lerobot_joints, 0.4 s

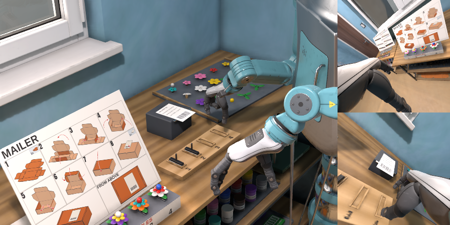R joints -5 14 -23 126 -30 -105 77, 333 -260 88, 1 1 -100, 49 -87 0, 43, tips 15 7 125, 15 87 126, 6 44 74. L joints 39 98 -42 129 68 -47 37, 409 387 294, 0 0 -100, -99 12 0, 96, tips 15 12 123, 21 -106 124, 4 -106 125. Torso joints 331. Base. Camera 654 1257 971, -9 -87 -49, -99 13 -4
{"right_j1.pos": -5.0, "right_j2.pos": 13.9, "right_j3.pos": -22.7, "right_j4.pos": 126.0, "right_j5.pos": -29.7, "right_j6.pos": -105.1, "right_j7.pos": 77.4, "right_grip.pos": 44, "right_thumb_x.pos": 14.7, "right_thumb_y.pos": 7.3, "right_thumb_z.pos": 124.5, "right_index_x.pos": 15.0, "right_index_y.pos": 86.5, "right_index_z.pos": 125.6, "right_middle_x.pos": 6.1, "right_middle_y.pos": 43.5, "right_middle_z.pos": 74.1, "left_j1.pos": 39.3, "left_j2.pos": 98.3, "left_j3.pos": -42.1, "left_j4.pos": 128.8, "left_j5.pos": 67.9, "left_j6.pos": -47.2, "left_j7.pos": 37.3, "left_grip.pos": 100, "left_thumb_x.pos": 15.2, "left_thumb_y.pos": 12.0, "left_thumb_z.pos": 123.1, "left_index_x.pos": 21.2, "left_index_y.pos": -105.7, "left_index_z.pos": 124.2, "left_middle_x.pos": 4.1, "left_middle_y.pos": -106.2, "left_middle_z.pos": 125.3, "t1.pos": 330.9, "forward.pos": 0.0, "left.pos": 0.0, "turn_left.pos": 0.0}

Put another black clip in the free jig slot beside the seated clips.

{"right_j1.pos": -19.5, "right_j2.pos": 17.6, "right_j3.pos": -8.6, "right_j4.pos": 133.5, "right_j5.pos": -26.1, "right_j6.pos": -102.9, "right_j7.pos": 82.5, "right_grip.pos": 44, "right_thumb_x.pos": 14.7, "right_thumb_y.pos": 6.9, "right_thumb_z.pos": 124.5, "right_index_x.pos": 15.0, "right_index_y.pos": 87.1, "right_index_z.pos": 125.7, "right_middle_x.pos": 6.2, "right_middle_y.pos": 43.5, "right_middle_z.pos": 73.9, "left_j1.pos": 39.3, "left_j2.pos": 98.2, "left_j3.pos": -42.2, "left_j4.pos": 128.8, "left_j5.pos": 67.8, "left_j6.pos": -47.2, "left_j7.pos": 37.4, "left_grip.pos": 100, "left_thumb_x.pos": 15.2, "left_thumb_y.pos": 12.0, "left_thumb_z.pos": 123.1, "left_index_x.pos": 21.2, "left_index_y.pos": -105.7, "left_index_z.pos": 124.2, "left_middle_x.pos": 4.1, "left_middle_y.pos": -106.2, "left_middle_z.pos": 125.3, "t1.pos": 331.1, "forward.pos": 0.1, "left.pos": 0.1, "turn_left.pos": 0.0}
